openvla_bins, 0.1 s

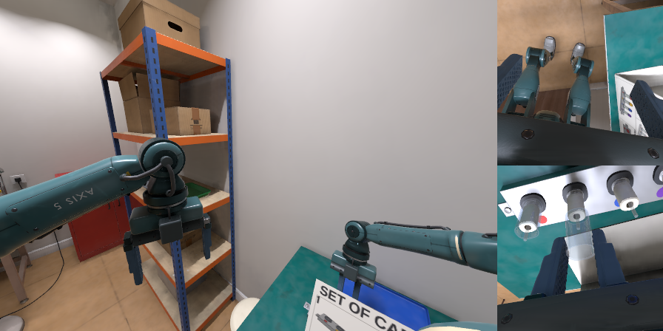R 297 405 504, -19 98 0, 76 15 -63, 26. L -142 189 322, 0 97 24, 88 -11 46, 110. Base. Camera 632, 0 -97 -24

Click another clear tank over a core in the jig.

128 134 130 128 128 128 0 128 128 128 128 128 128 255 128 128 128
